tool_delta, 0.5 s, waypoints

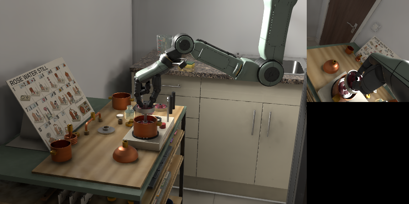R -26 472 1323, -7 100 -2, -99 -7 -9, 3, tips 20 42 149, 21 73 150, 9 54 76, -14 51 67. Base. Camera 1504, 0 33 94, 100 -1 0

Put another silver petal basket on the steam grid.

R500497538500500500497t502519494i503482494m500500500r500500500 B500500500
